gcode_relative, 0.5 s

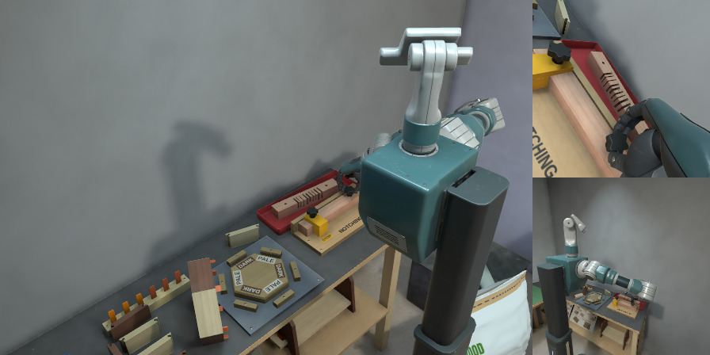R 478 -324 88, 0 0 -100, 93 38 0, 29, tips 14 24 124, 24 68 125, 6 68 125, -10 43 56, -22 42 51. Base. Camera -411 814 1186, 62 -52 -59, -67 -74 -5

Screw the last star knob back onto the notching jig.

G91 G1 X11.0 Y23.0 Z2.0 A0.0 B-0.3 C0.9 S36.2
M100 (thumb) -3.2 -30.5 7.4
M100 (index) 1.2 18.7 3.9
M100 (middle) 0.2 17.1 5.1
